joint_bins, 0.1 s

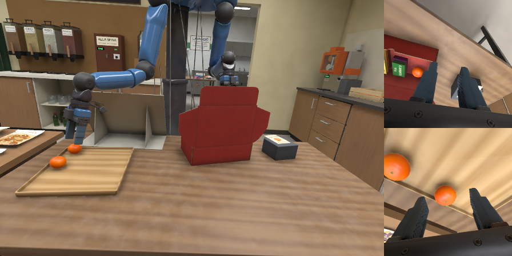R joints 66 10 79 -2 -73 4, 269 -659 111, 9 -27 -96, 94 33 -1, 66. L joints -27 -25 137 -4 -97 16, 305 121 238, 26 -4 -97, 18 98 0, 34. Torso joints 832. Base. Camera 1117 -684 424, -78 54 -32, 55 83 6

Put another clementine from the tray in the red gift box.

130 131 124 129 130 128 180 128 128 128 128 128 128 93 128 128 128 128
